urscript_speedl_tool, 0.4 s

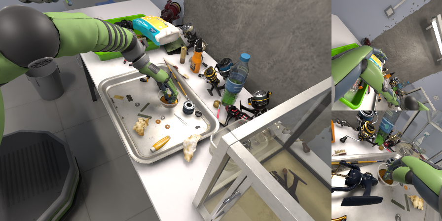R 10 621 608, 10 99 -5, 89 -11 -44, 3, tips 22 68 141, 22 83 144, 6 89 144. L -298 379 889, 82 2 -57, -57 -2 -82, 118, tips 15 27 141, 23 -110 144, 6 -110 144. Camera 641, 4 76 65, 100 -6 0

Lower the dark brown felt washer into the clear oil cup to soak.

speedl(in_tool([0.000, 0.000, 0.000, 0.00, 0.00, 0.00]), a=5) # right
rq_move(242) # right
set_thumb([0.000, -0.008, 0.003]) # right
set_index([-0.001, 0.042, 0.002]) # right
set_middle([0.000, 0.000, 0.000]) # right
speedl(in_tool([0.000, 0.000, 0.000, 0.00, 0.00, 0.00]), a=5) # left
rq_move(0) # left
set_thumb([0.000, 0.000, 0.000]) # left
set_index([0.000, 0.000, 0.000]) # left
set_middle([0.000, 0.000, 0.000]) # left
